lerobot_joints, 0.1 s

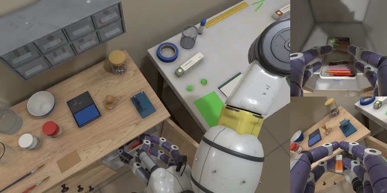R joints 99 0 -114 123 -134 106 78, 601 7 907, 82 -15 -56, -43 -79 -43, 0, tips 29 -9 234, 29 13 234, -29 23 235, -29 -21 235. L joints 52 15 -110 83 -16 -66 -159, 754 19 495, 86 -11 -50, -13 -99 0, 44, tips 29 39 231, 29 -31 229, -29 -67 234, -29 67 234. Torso joints 615. Camera 485 95 1714, 32 -23 -92, -62 -78 -2
{"right_j1.pos": 99.5, "right_j2.pos": -0.3, "right_j3.pos": -114.3, "right_j4.pos": 123.4, "right_j5.pos": -134.4, "right_j6.pos": 105.7, "right_j7.pos": 77.7, "right_grip.pos": 0, "right_thumb_x.pos": 29.5, "right_thumb_y.pos": -9.3, "right_thumb_z.pos": 234.0, "right_index_x.pos": 29.5, "right_index_y.pos": 13.3, "right_index_z.pos": 234.1, "right_middle_x.pos": -29.5, "right_middle_y.pos": 22.8, "right_middle_z.pos": 234.8, "right_ring_x.pos": -29.5, "right_ring_y.pos": -20.9, "right_ring_z.pos": 234.6, "left_j1.pos": 51.7, "left_j2.pos": 15.0, "left_j3.pos": -109.9, "left_j4.pos": 83.4, "left_j5.pos": -16.1, "left_j6.pos": -66.5, "left_j7.pos": -158.9, "left_grip.pos": 22, "left_thumb_x.pos": 29.5, "left_thumb_y.pos": 39.1, "left_thumb_z.pos": 231.1, "left_index_x.pos": 29.5, "left_index_y.pos": -30.8, "left_index_z.pos": 229.4, "left_middle_x.pos": -29.5, "left_middle_y.pos": -67.1, "left_middle_z.pos": 234.3, "left_ring_x.pos": -29.5, "left_ring_y.pos": 66.9, "left_ring_z.pos": 234.5, "t1.pos": 615.0}

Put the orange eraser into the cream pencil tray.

{"right_j1.pos": 99.5, "right_j2.pos": -0.3, "right_j3.pos": -114.3, "right_j4.pos": 123.4, "right_j5.pos": -134.5, "right_j6.pos": 105.7, "right_j7.pos": 77.7, "right_grip.pos": 0, "right_thumb_x.pos": 29.5, "right_thumb_y.pos": -7.4, "right_thumb_z.pos": 233.4, "right_index_x.pos": 29.5, "right_index_y.pos": 10.8, "right_index_z.pos": 233.4, "right_middle_x.pos": -29.5, "right_middle_y.pos": 17.6, "right_middle_z.pos": 233.2, "right_ring_x.pos": -29.5, "right_ring_y.pos": -16.1, "right_ring_z.pos": 232.9, "left_j1.pos": 51.7, "left_j2.pos": 15.0, "left_j3.pos": -109.9, "left_j4.pos": 83.4, "left_j5.pos": -16.2, "left_j6.pos": -66.5, "left_j7.pos": -158.8, "left_grip.pos": 18, "left_thumb_x.pos": 29.5, "left_thumb_y.pos": 37.1, "left_thumb_z.pos": 230.4, "left_index_x.pos": 29.5, "left_index_y.pos": -27.9, "left_index_z.pos": 228.4, "left_middle_x.pos": -29.5, "left_middle_y.pos": -31.6, "left_middle_z.pos": 228.9, "left_ring_x.pos": -29.5, "left_ring_y.pos": 31.4, "left_ring_z.pos": 229.0, "t1.pos": 615.1}
